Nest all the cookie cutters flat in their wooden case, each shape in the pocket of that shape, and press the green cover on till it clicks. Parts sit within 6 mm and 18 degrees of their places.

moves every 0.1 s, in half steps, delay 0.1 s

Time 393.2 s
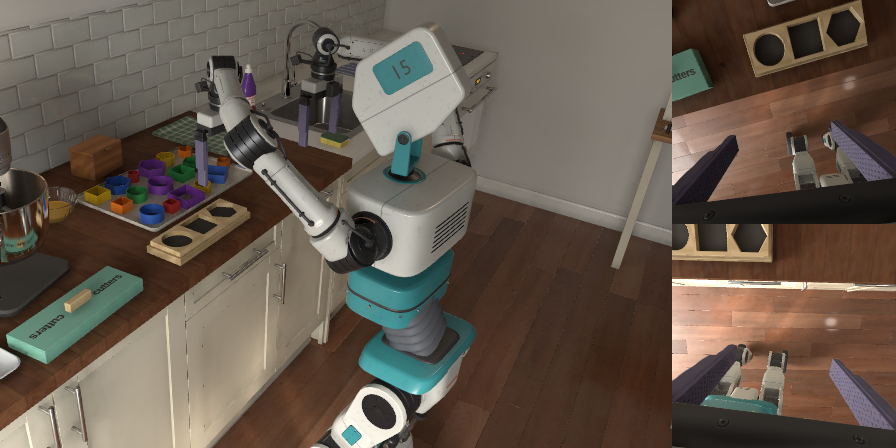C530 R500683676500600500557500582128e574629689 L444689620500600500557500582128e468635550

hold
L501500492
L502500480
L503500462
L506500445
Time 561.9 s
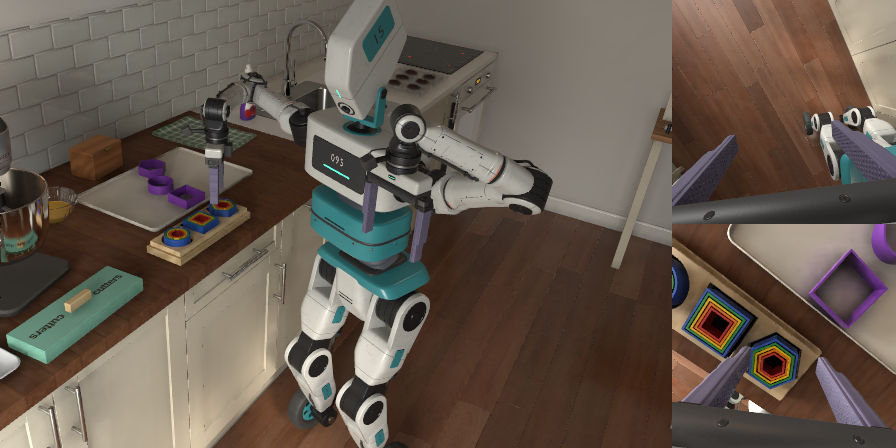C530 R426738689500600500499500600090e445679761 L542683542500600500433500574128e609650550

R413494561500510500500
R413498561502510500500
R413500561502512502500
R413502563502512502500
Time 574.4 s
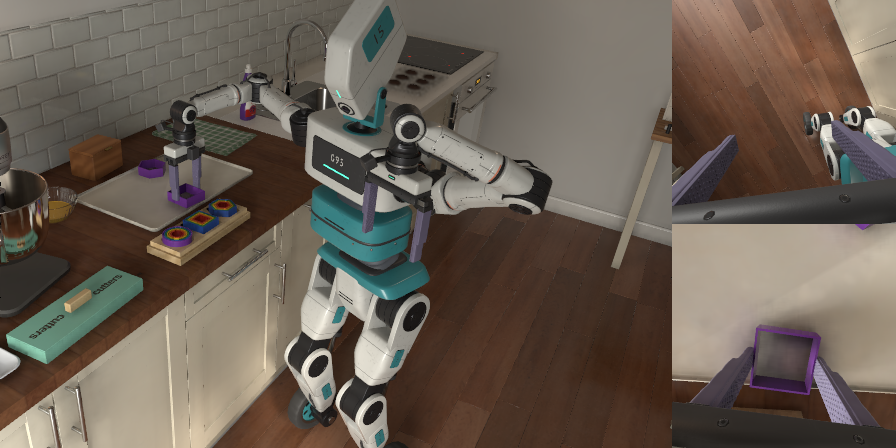C530 R401750708500600500554500584080e450680765 L542683542500600500433500574128e609650550

R510432477500498500500
R522436448500496500500
R532452425
R537474411500496498500
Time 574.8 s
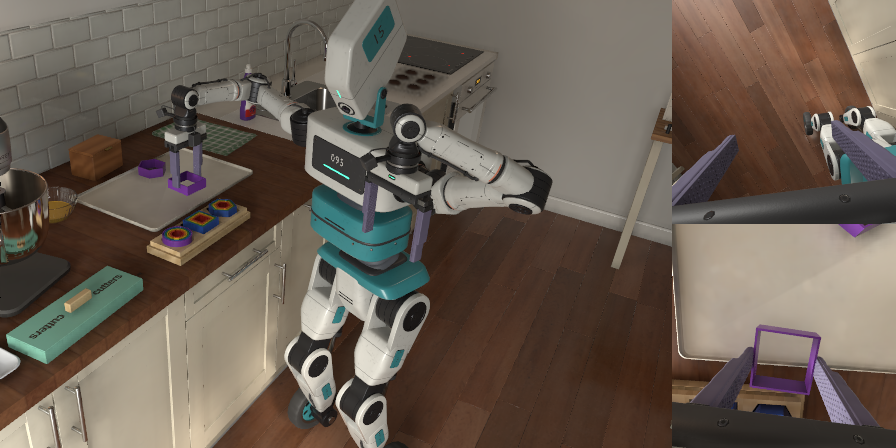C530 R404737702499600500553501585080e447681763 L542683542500600500433500574128e609650550

R543490404500494498500
R542498402500494500500
R540502403500494500500
R541504405500494498500
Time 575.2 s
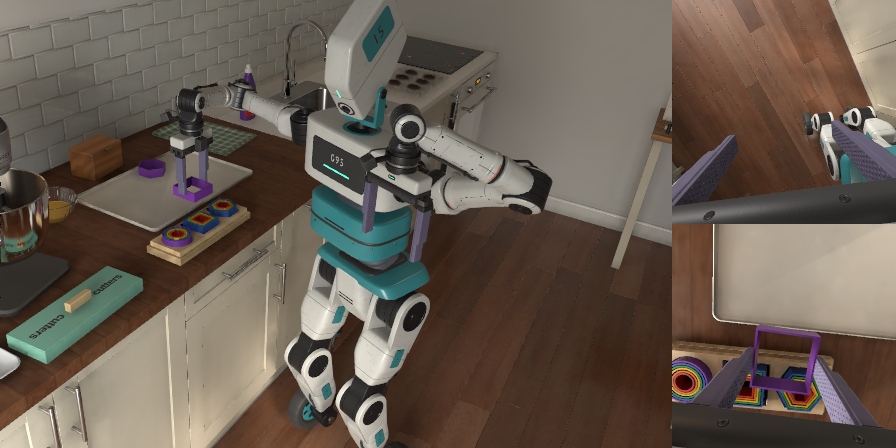C530 R412733682499600500550500587080e434684751 L542683542500600500433500574128e609650550

R537510415498496498500e452508432
R529518436
R519520458498498500500
R509520481
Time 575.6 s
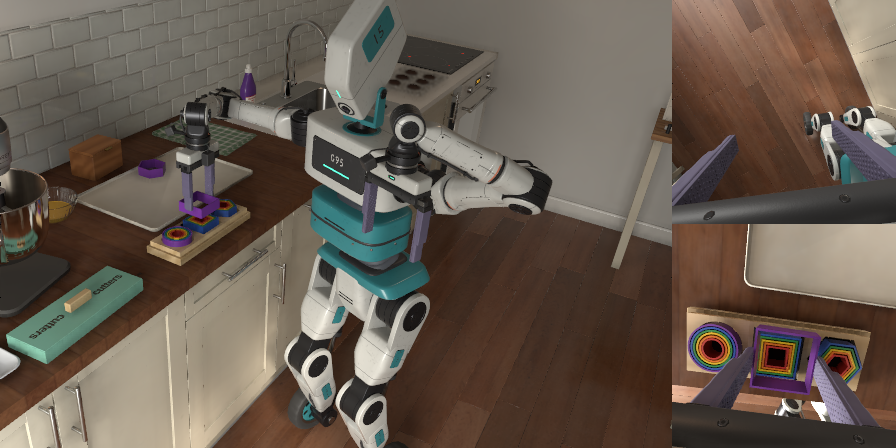C530 R420735664500600501547499588080e423686736 L542683542500600500433500574128e609650550

R502514496
hold
R500500500
hold
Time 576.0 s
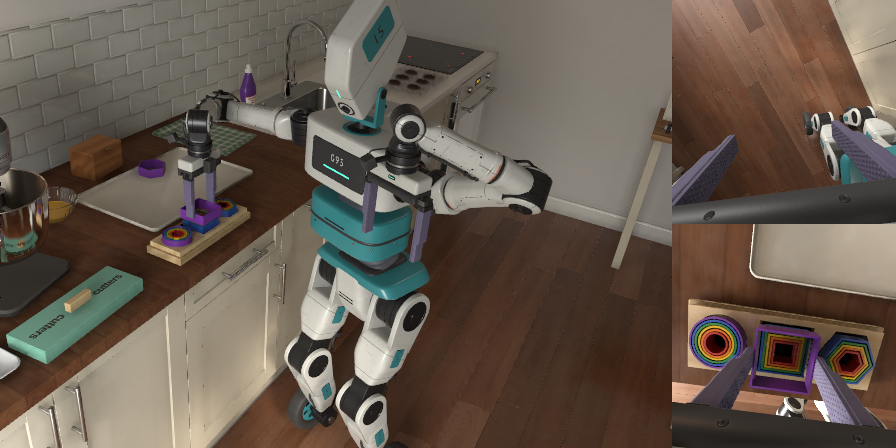C530 R421738661500600500547500588080e423687734 L542683542500600500433500574128e609650550

hold
R500502500
R500506500
R500510500
R500512500
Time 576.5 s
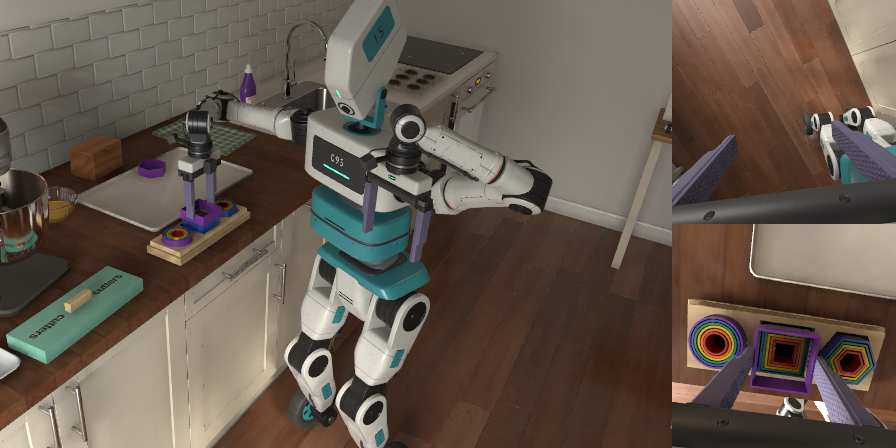C530 R421739661500600500547500588080e423687734 L542683542500600500433500574128e609650550

R500512500
R500510502
R500510502
R500512500
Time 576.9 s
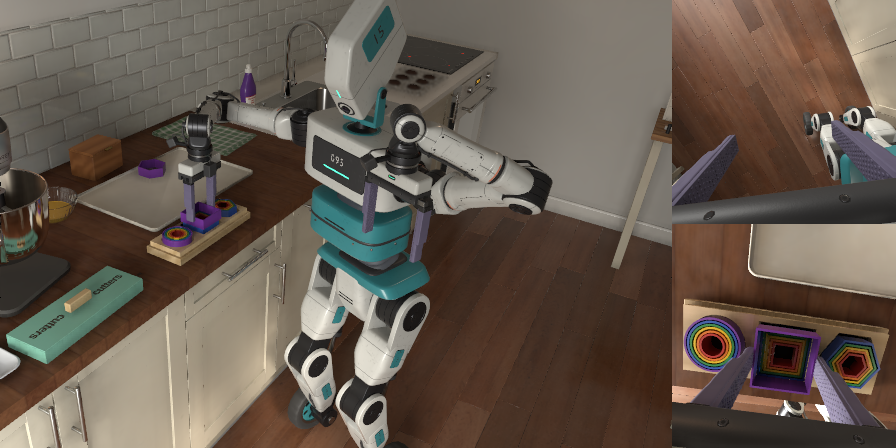C530 R421741661500600500547500588080e423688735 L542683542500600500433500574128e609650550

R500512500
R500512500
R500510500
R500510500
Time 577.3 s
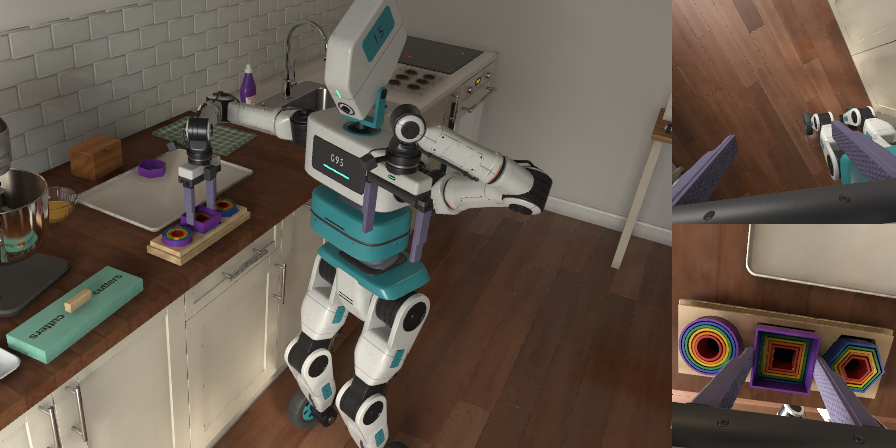C530 R421744661500600500547500588080e423688735 L542683542500600500433500574128e609650550

R500512500
R500512500
R500510500
R500510500
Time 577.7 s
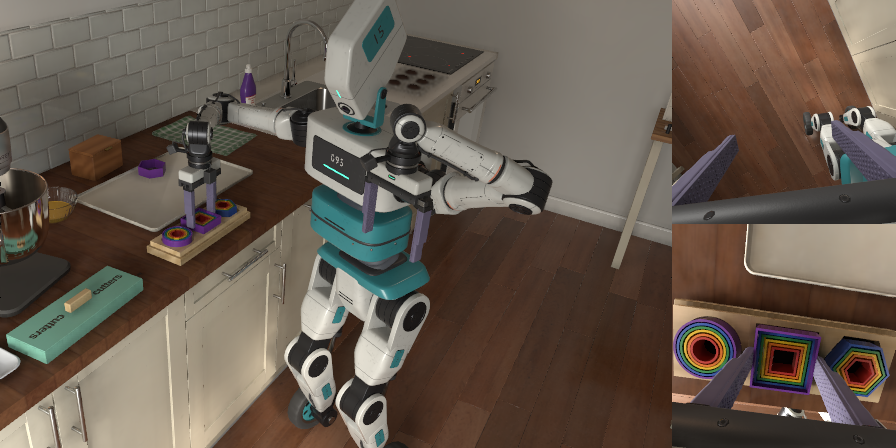C530 R421747661500600500547500588080e423689736 L542683542500600500433500574128e609650550

hold
hold
R500500500
hold
R500500500500500500510
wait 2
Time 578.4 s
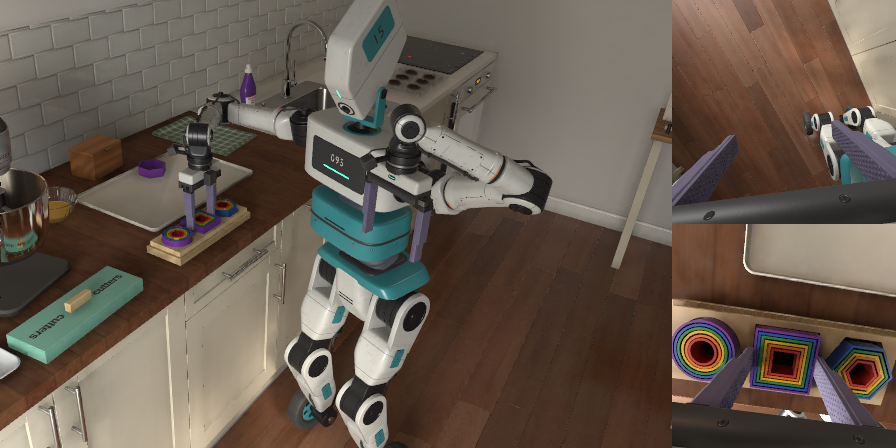C530 R421748661500600500547500588080e423689736 L542683542500600500433500574128e609650550

hold
hold
R500488500
R498472502
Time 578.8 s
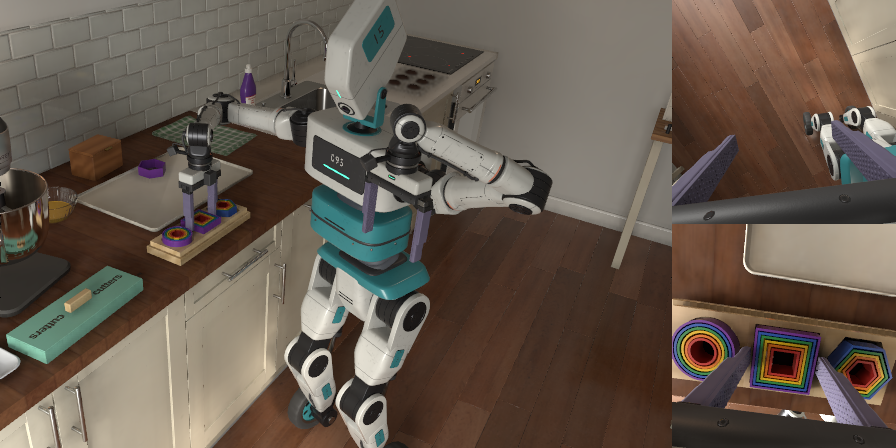C530 R421747661500600500547500588090e423689736 L542683542500600500433500574128e609650550

R489460517
R475456538
R459464563
R446478582
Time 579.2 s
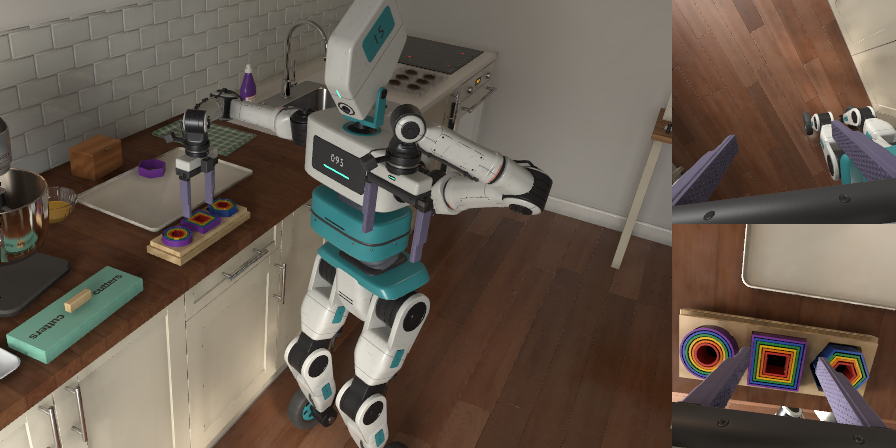C530 R417739667500600500547500588090e425687739 L542683542500600500433500574128e609650550

R441492593
R441498595
R441500593
R441500593
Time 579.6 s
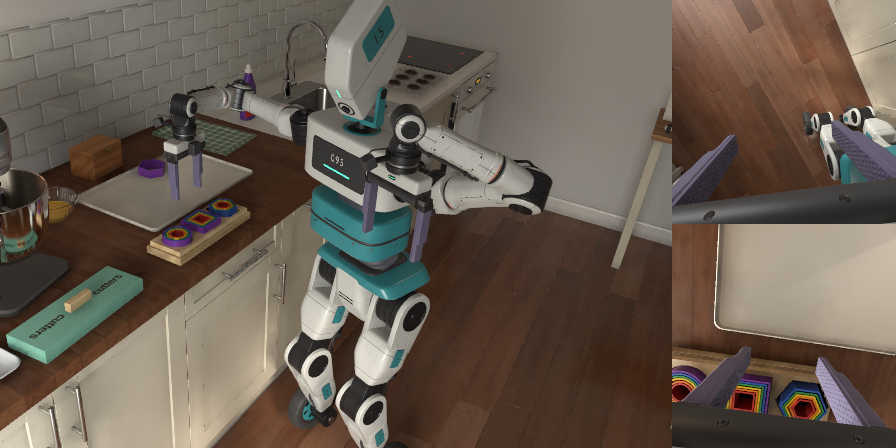C530 R405737687500600500547500588090e435684753 L542683542500600500433500574128e609650550

R441500593
R441500593
R439500595
R439500595e515500513
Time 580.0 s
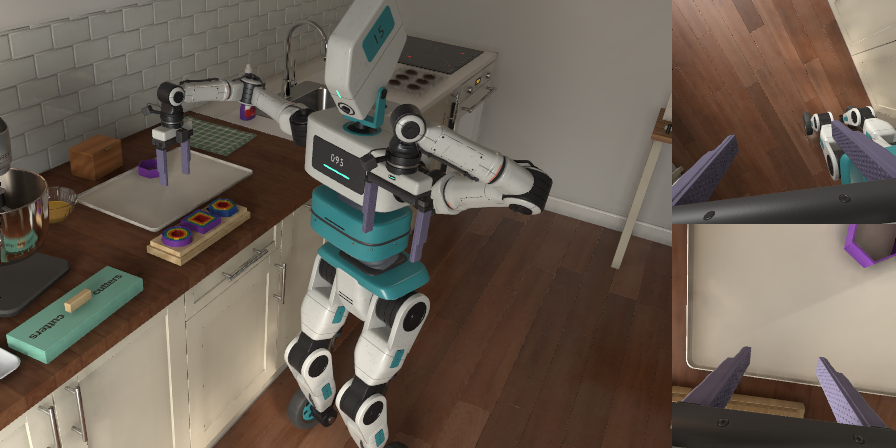C530 R392737708501600499547500588090e444681760 L542683542500600500433500574128e609650550

R441500593e506504506
R441500593e500502500
R441500593502502502500e492502495
R439502593
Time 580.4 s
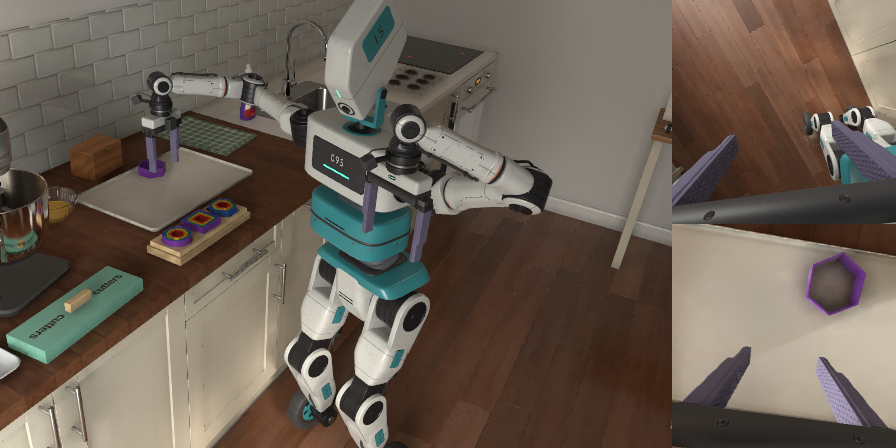C530 R379737729501600499547500588090e446681761 L542683542500600500433500574128e609650550

R439506591
R441512587
R453524568
R468532547
